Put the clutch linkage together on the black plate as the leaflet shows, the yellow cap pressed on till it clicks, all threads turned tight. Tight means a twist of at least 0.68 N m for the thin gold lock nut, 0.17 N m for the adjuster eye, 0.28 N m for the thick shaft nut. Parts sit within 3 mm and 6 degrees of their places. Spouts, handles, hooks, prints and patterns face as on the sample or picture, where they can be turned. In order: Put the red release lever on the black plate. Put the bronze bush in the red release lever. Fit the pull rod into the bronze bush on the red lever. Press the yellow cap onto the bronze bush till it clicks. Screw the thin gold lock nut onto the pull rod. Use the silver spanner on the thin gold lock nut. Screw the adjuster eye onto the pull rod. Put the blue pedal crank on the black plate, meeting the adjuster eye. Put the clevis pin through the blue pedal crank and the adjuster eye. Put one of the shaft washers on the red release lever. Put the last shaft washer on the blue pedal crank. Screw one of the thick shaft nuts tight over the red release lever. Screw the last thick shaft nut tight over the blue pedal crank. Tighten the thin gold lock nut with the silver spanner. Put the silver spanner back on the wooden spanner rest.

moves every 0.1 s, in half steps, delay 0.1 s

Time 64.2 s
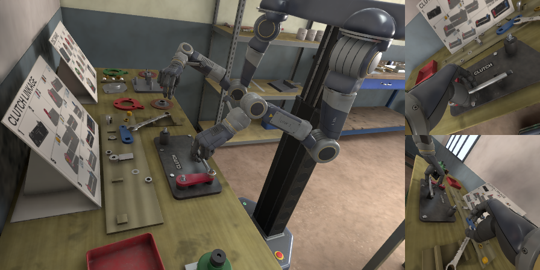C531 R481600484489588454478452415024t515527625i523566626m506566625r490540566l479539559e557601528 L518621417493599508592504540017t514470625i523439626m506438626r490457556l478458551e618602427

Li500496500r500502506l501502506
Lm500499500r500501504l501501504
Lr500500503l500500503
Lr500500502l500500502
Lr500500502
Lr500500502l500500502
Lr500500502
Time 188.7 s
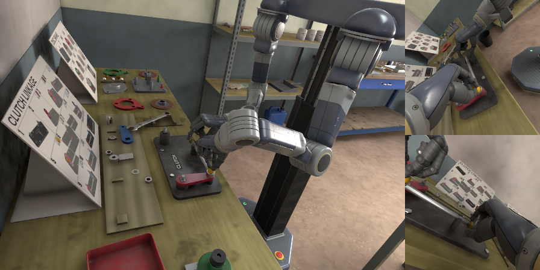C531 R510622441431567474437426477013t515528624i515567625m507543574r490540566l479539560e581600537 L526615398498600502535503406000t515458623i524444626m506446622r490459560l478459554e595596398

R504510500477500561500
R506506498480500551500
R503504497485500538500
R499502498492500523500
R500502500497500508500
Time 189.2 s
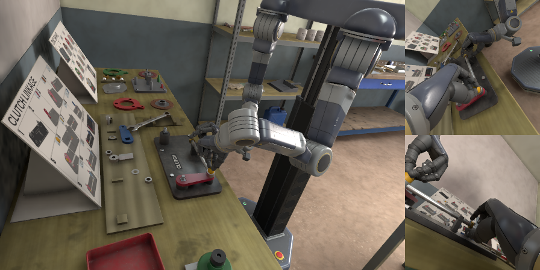C531 R510622441410526466475403491012t515528624i515567625m507543574r490540566l479539560e575602530 L526615398498600502535503406000t515458623i524444626m506446622r490459560l478459554e595596398

Rt500500501
hold
hold
R496498502503500492500
R496496506507500484500
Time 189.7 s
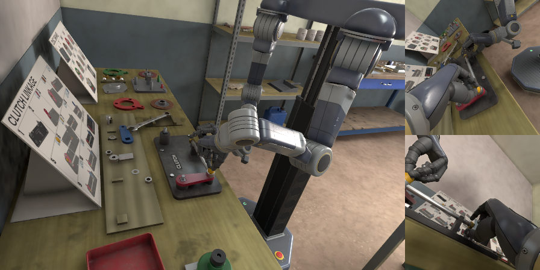C531 R510623441409523465478403492013t515527625i515567625m507543574r490540566l479539560e574602529 L526615398498600502535503406000t515458623i524444626m506446622r490459560l478459554e595596398

R496496506509500475500
R494494502512500467500
R497494499511500469500
R499496498510500477500
R499498498505500485500
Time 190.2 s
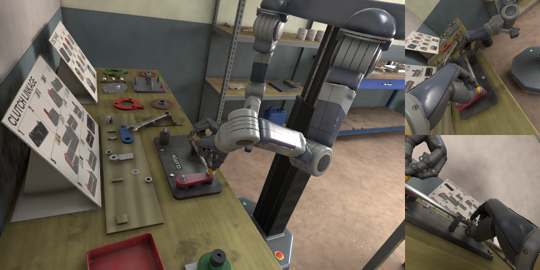C531 R509622442419550469453413483013t515527625i515567625m507543574r490540566l479539560e580601537 L526615398498600502535503406000t515458623i524444626m506446622r490459560l478459554e595596398

hold
hold
Rt500504500i500497500
Rt500507500i500495500
Ri500495500
Rt500501499i501494500
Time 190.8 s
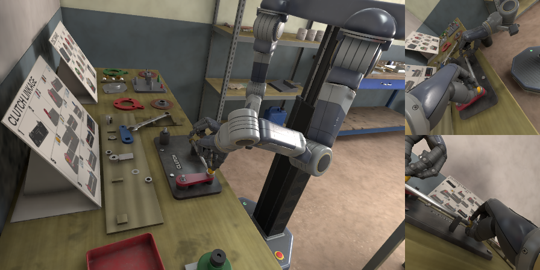C531 R509622442420552470451415482009t515530625i515564626m507543574r490540566l479539560e581600537 L526615398498600502535503406000t515458623i524444626m506446622r490459560l478459554e595596398

Ri501494500
Rt500506498i500497499
Rt501516496i501491496m500500499r500500499l500500498
Rt502524493i503484493m500500497r500500497l501500497
Rt502526491i503480492
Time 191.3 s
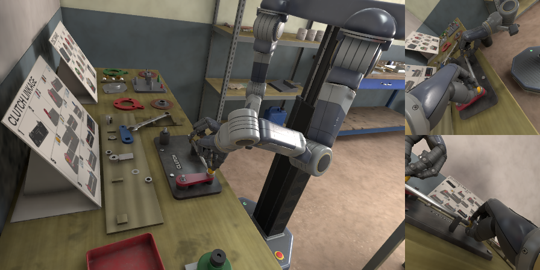C531 R509622442420552470451415483006t515532625i516561625m507543573r490540565l478539559e580600537 L526615398498600502535503406000t515458623i524444626m506446622r490459560l478459554e595596398

Rt502524492m500500497r500500497l501501497
Rm500500497r500500497
Ri504479492m500500497l500500498
Rm500500497r500500497l500500498
hold
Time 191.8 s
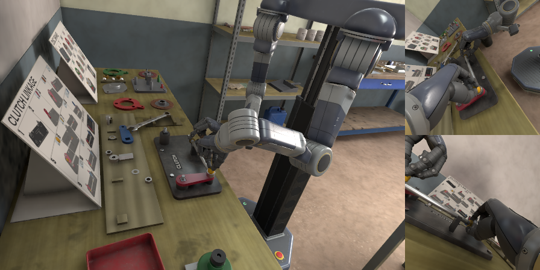C531 R510622442420552469451415483004t515533625i516561625m507544569r490540561l479540555e580600537 L526615398498600502535503406000t515458623i524444626m506446622r490459560l478459554e595596398

R499500498502500499500m500500497r500501497l500501498
R497498499504500490500
R497496497510500477500
R493494499515500462500t503523492m500501497r499501498l500501498
R490494497518500449500
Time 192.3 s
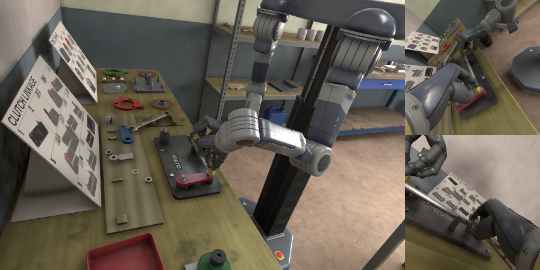C531 R509622442427563473441422478005t516532625i517560625m507544565r490541558l479541553e582600537 L526615398498600502535503406000t515458623i524444626m506446622r490459560l478459554e595596398

R490494496520500444500
R490494496521498442500t502525491i502482493m500501499r500502499
R491496495521498442500
R491498493521498442500
R489498494523498441500
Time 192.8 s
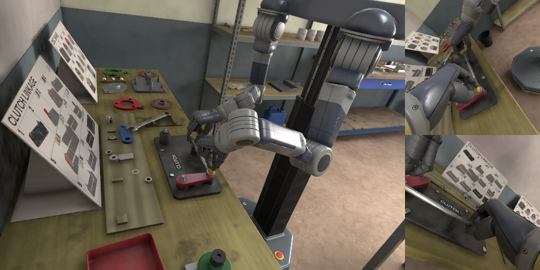C531 R508622442469594488411467468007t516530626i516558625m507545563r490543556l478541551e573602526 L526615398498600502535503406000t515458623i524444626m506446622r490459560l478459554e595596398

R490500496523500441500
R490502496523500441500
R489502494523500441500
R490502496523500441500
R490504496521500440500
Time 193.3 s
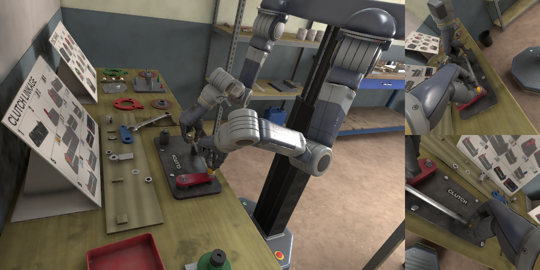C531 R508622441517598506408518465007t516530626i516558625m507545563r490543556l478541551e556600510 L526615398498600502535503406000t515459623i524444626m506446622r490459560l478459554e595596398

R490506496521500440500
R491506495521500442500
R492504497521500450500
R495504498516502461500
R497502499511502478500
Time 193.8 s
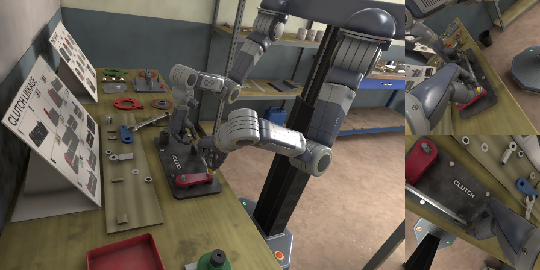C531 R507622441566571525434570474007t516531626i516559625m507545563r490543556l478541551e536587493 L526615398499600502535503406000t515459623i524444626m506446622r490459560l478459554e595596398

R499500498503500492500
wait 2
Rt502522492i502486494
Rt501510497i501494498
Rt500499500i500501500
Rt500498500i500502500
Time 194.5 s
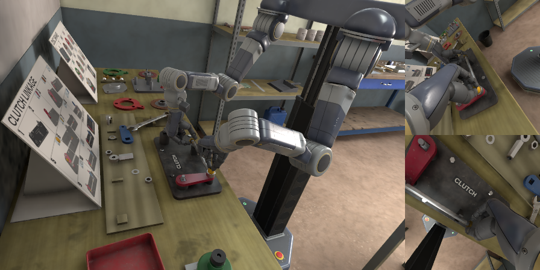C531 R507622441570566526438575476008t516530625i516560625m507545563r490543556l478541551e535586492 L526615398499600502535503406000t515459623i524444626m506446622r490459560l478459554e595596398

Rt500497500i500503500
Rt500496500i500503500
Rt500496499i500505500m500499504r500498504l500500502
Rt499498499r500499503l500499503
Rt499500499i499502500m500500506r500498507l501498506
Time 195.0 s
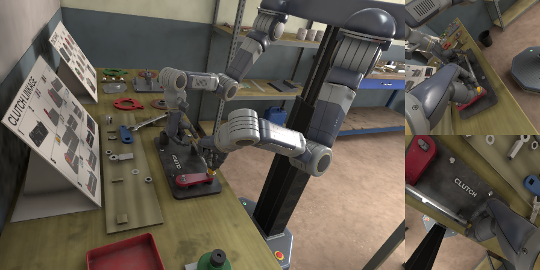C531 R507622441571566526439575476015t516525625i516566625m507544565r490542558l478541553e535586492 L526615398499600502535503406000t515459623i524444626m506446622r490459560l478459554e595596398

Rt499502500m499500506r500500504
Rm499500504r500500504l500500503
Rr500500502l500500502
Rm500500502r500500502l500500502
R501500502497500510500
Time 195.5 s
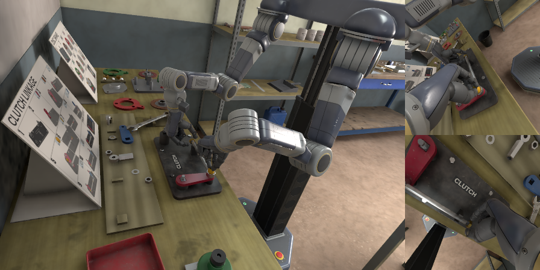C531 R507622441571566526439575476014t515527625i515566625m506544570r490541564l478540558e535586492 L526615398499600502535503406000t515459623i524444626m506446622r490459560l478459554e595596398

R503498501494500522500m500500502r500499501
R505496502488500533500m500500502r500499501l500500501
R507494501483500544500
R508494503481502549500m500500502r500499501
R510496503482502551500
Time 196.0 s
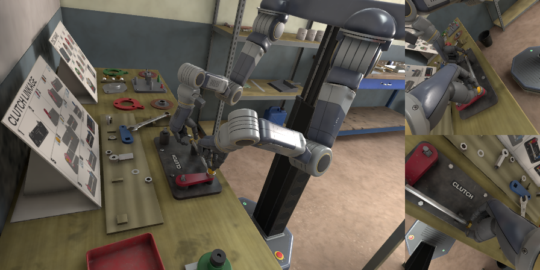C531 R507622441544588516418547469013t515527625i515566625m506544573r490540565l478539559e545595501 L526615398499600502535503406000t515459623i524444626m506446622r490459560l478459554e595596398

R510498503482500551500
R510498503481500549500
R510498504483500548500
R510500504484500550500
R510502503482500551500
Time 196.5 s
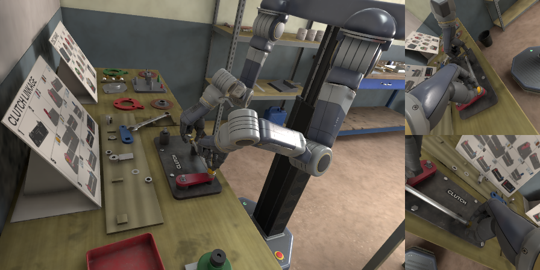C531 R508622442499600499406498465013t515527625i515566625m506544574r490540566l478539560e563602517 L526615398499600502535503406000t515459623i524444626m506446622r490459560l478459554e595596398

R510502503481500549500
R507502501484500541500
R505502502488500533500
R503502501493500520500
hold
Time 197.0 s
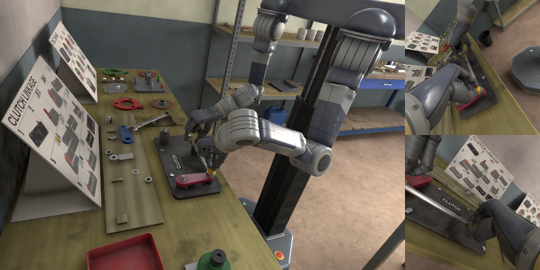C531 R509622442465593486413463467013t515527625i515566625m506544574r490540566l478539560e577602530 L526615398498600502535503406000t515459623i524444626m506446622r490459560l478459554e595596397

R499500498
hold
R500500500500500500500t500504499
R502500499498500505500t500507499i500497500
R503500497495500513500
R503502497496500512500t501500500i500497501
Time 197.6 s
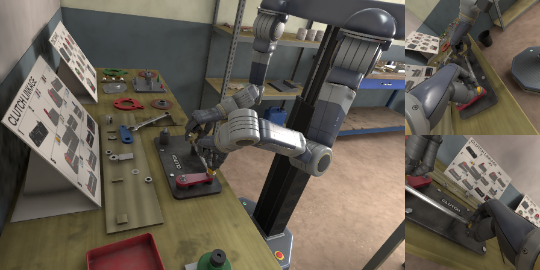C531 R509622442462591485414459468010t515530624i515565625m506544574r490540566l478539560e578602531 L526615398499600502535503406000t515459623i524444626m506446622r490459560l478459554e595596398

Rt500499500i500496500
Rt501499500i500496500
Ri501494500
hold
Rt500503499i500498499
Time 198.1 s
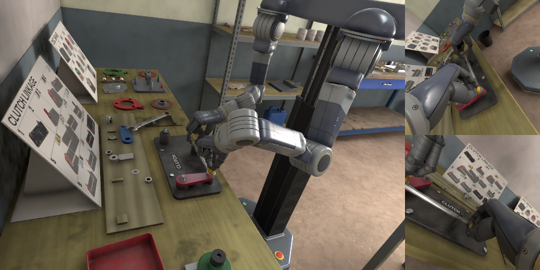C531 R509622441459590484416456468009t515528625i516560626m506544574r490540566l478539560e578602531 L526615398499600502535503406000t515459623i524444626m506446622r490459560l478459554e595596398

R497500499504500490500t501512497i501491496m500500498r500501498l501500499
R495500498508500477500t502520494i503484493m500500497r500500497l501500497
R490498497513500464500t503523493i504480492
R490498497518500454500t502522493m500500497r500500497
R490498496519500447500i502482493m500500497r500500497l501500498
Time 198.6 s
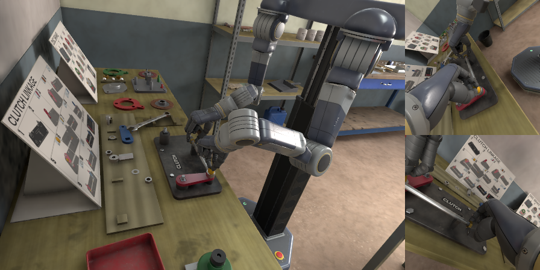C531 R509622441473596489410471467006t515530624i517558625m506544572r490540563l479540557e573602526 L526615398498600502535503406000t515459623i524444626m506446622r490459560l478459554e595596398

R491500493520500444500m500500497l501500498
R491500495521498446500m500500497r500500497l500500498
R491502495519498447500i503483493m500500497l500500498
R492502497519500447500
R492502497521500446500m500500497r500501498l500501498
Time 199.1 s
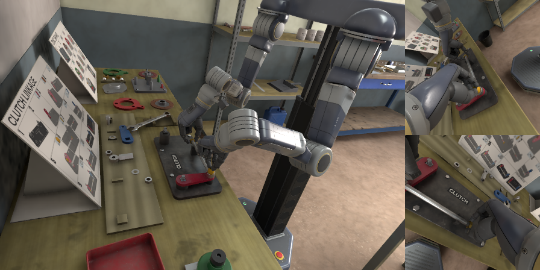C531 R508622441527596510410529466007t515529625i516558624m506544567r490540559l479540554e550597505 L526615398499600502535503406000t515459623i524444626m506446622r490459560l478459554e595596398

R492504497520500444500
R492506497519500447500
R492504497516500455500m500501498r499501498l500501498
R495504498512500465500
R497502499507500480500
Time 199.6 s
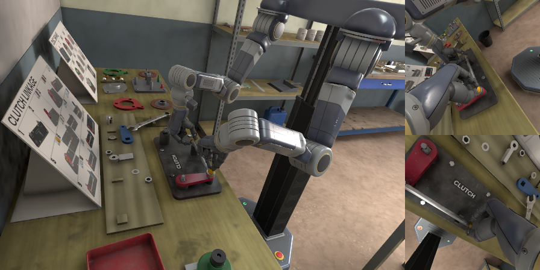C531 R507622441567570525435571475007t515529625i516558624m506545564r490541557l478541552e536587493 L526615398499600502535503406000t515459623i524444626m506446622r490459560l478459554e595596398

Rm500500499r500502499
hold
hold
Rt502514496i502490497
Rt500502500i500498500r500499500
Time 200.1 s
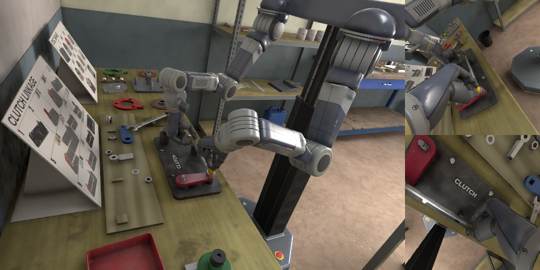C531 R507622441571566526438575476007t515529625i516558625m507545563r490543556l478541551e535586492 L526615398499600502535503406000t515459623i524444626m506446622r490459560l478459554e595596398

Rt500499500i500501500
Rt500498500i500502500
Rt500497499i500503499
Ri500503500
hold
Ri499503500m500500502r500499502l500499501
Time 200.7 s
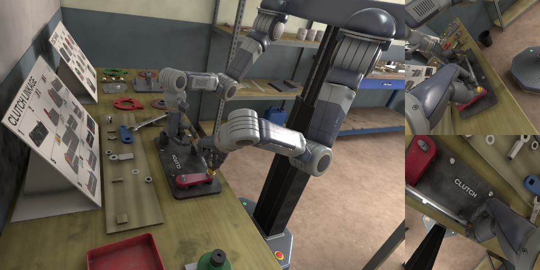C531 R507622440571566526439575476014t515525624i516562625m507545563r490542556l478541551e535586492 L526615398499600502535503406000t515459623i524444626m506446622r490459560l478459554e595596398

Rt500501500i499503500m500500504r500499504l500499503
Rt500502500m500499504l501497504
R502500499500500504500i500502500m500499507r500499507l501499506
R503498501495500515500m500499504l500500504
R505496502490500528500i500501500l500500503
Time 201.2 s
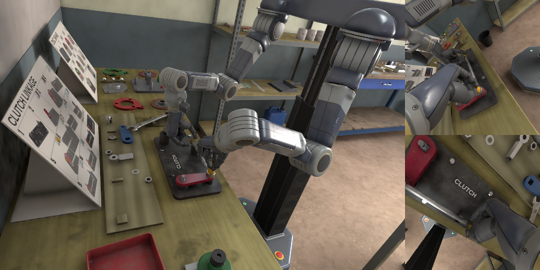C531 R507622440567570525435572475014t515526624i515566625m507544570r490540563l479539557e536587493 L526615398499600502535503406000t515459623i524444626m506446622r490459560l478459554e595596398

R505494502486500540500m500500502r500500502l500500502
R507494501482500546500r500500502
R508496503481500549500m500500502l500500502
R509496505482500551500m500500502
R510496503482500551500m500500502
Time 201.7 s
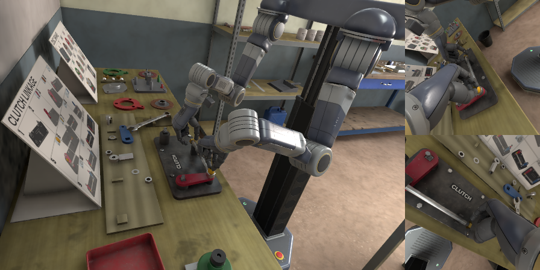C531 R508622441531594511412533467014t515527624i515567625m507543572r490540566l478539560e550597506 L526615398499600502535503406000t515459623i524444626m506446622r490459560l478459554e595596398

R510498503481500549500m500500502
R510500503481500549500
R510502503481502549500
R510502503482502551500t500501500
R510502503485500547500
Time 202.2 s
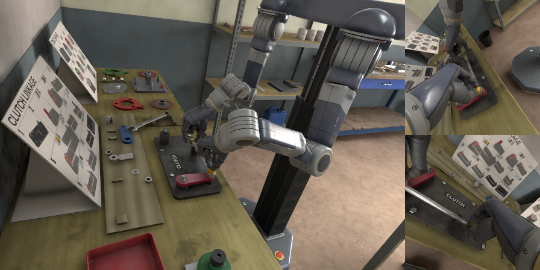C531 R508621441489599495407488466014t515526624i515567625m507543574r490540566l478539560e565602519 L526615398499600502535503406000t515459623i524444626m506446622r490459560l478459554e595596398

R507502501487500538500
R504502500491500525500
R503502501496500512500
R500502500
R497502499500500500500
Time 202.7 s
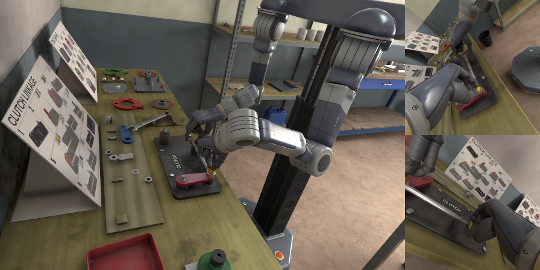C531 R509621441465593487413462468013t515527624i515567625m507543574r490540566l478539560e576602529 L526615398498600502535503406000t515459623i524444626m506446622r490459560l478459554e595596397

hold
R500500500
R500500500499500503500t500504500i500497500
R503500501495500513500
R504502500494500518500t500499500
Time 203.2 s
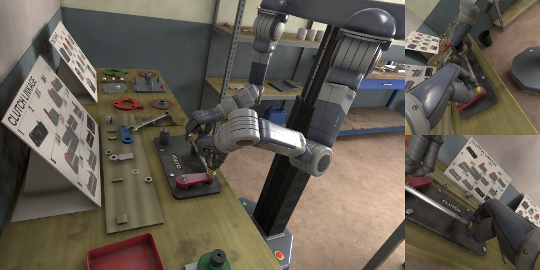C531 R509621441461591485415458468011t515528625i515565625m507543574r490540566l478539560e577602530 L526615398499600502535503406000t515459623i524444626m506446622r490459560l478459554e595596398

R504502498t500499500i500497501
R501500497499500503500i500497501
R499500498i500496500
Ri500493500
Ri501493500
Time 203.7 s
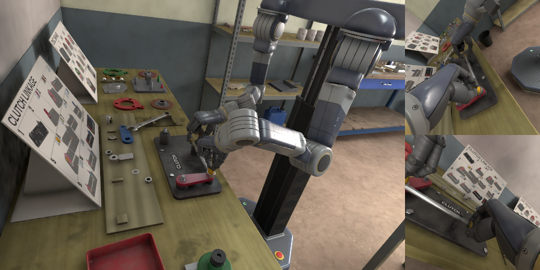C531 R509621441457589483417454469010t515527625i515560626m507543574r490540566l478539560e578602532 L526615398499600502535503406000t515459623i524445626m506446622r490459560l478459554e595596398

R498500501502500495500t500502500i500497500
R496500500507500484500t501509498i501493497r500500499l501500499
R493500499511500469500t501518495i502486494m500500497r500500497l501500497
R492498497515500457500t502523492i504480490
R491498495518500449500i504481492m500500497r500500497
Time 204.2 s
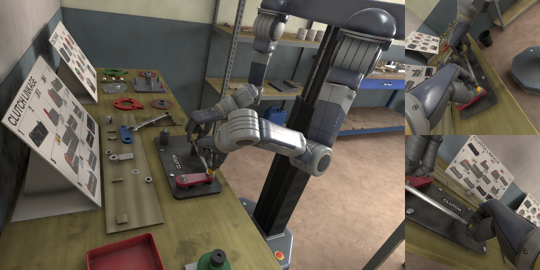C531 R509622441472595489411470467007t515529624i516557625m507544572r490540564l479539558e575602528 L526615398498600502535503406000t515459623i524445626m506446622r490459560l478459554e595596398

R491500495521500446500t502524492i504481492m500500497r500500497l501500497
R491500495520498444500m500500497
R493500492520498444500t500524492m500500497r500500497
R491500495520498444500t501524492i496481491m500500497r500500497l500500498
R490502496518500445500
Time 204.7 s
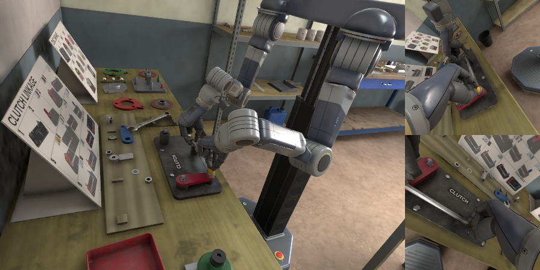C531 R508622441522597508409523466003t515531624i525554624m507544568r491540560l479539555e555600510 L526615398499600502535502406000t515459623i524445626m506446622r490459560l478459554e595596397

R490504496519500447500t504522492i494484492m500500497r500501497l500500498
R491504493519498447500t504522492i492484492m500500497l500501498
R491504493518500449500t505522492
R490504496514500460500i495486493m500501498r499501499
R487504501511500474500t509522492i500492496l500501499
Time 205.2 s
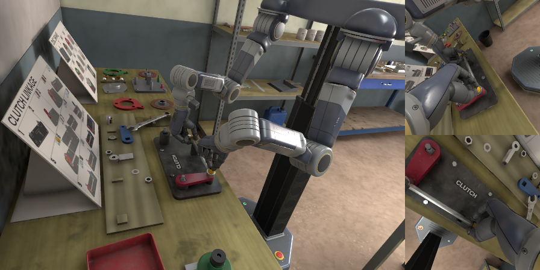C531 R509622440565572524433569473000t513532624i518549622m507544564r491541557l479540552e539590495 L526615398498600502535503406000t515459623i524445626m506446622r490459560l478459554e595596398

R489504505506502489500t510522493i501494498r499501499
R492502506r500502499l500501499
Rt510523491
hold
Rt506513496i500495498
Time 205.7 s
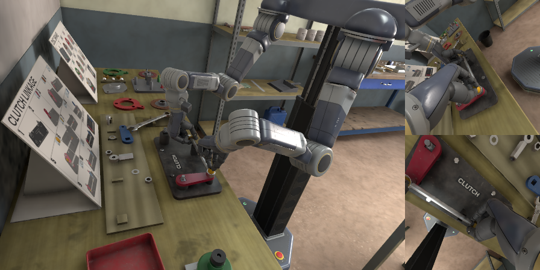C531 R509622440571565527440576475000t514534623i518549623m507545563r490543556l478541551e535586492 L526615398498600502535503406000t515459623i524445626m506446622r490459560l478459554e595596398

Rt500501500i500499500r500499500
Rt499498501i500501500
Rt500497500i500503500
Rt501498499i500505500
Rt501496499i498511501m500500502r500500502l500499501
Rt501496500i497515502r500499504l500499503
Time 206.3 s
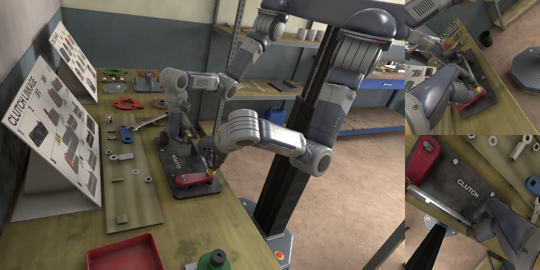C531 R508622440571566526439575475005t513528624i518551623m507545563r490542556l478541551e535586492 L526615398498600502535503406000t515459623i524445626m506446622r490459560l478459554e595596398

Rt502496500i497517502m500499507r500499507l500498506
Rt501498500i497513501m500499504l501499505
Rt501502501i499505501m499499507r500499504
Ri500498501m499500505r500499503l500500502
Ri501496500m500500505r500500502l500500502
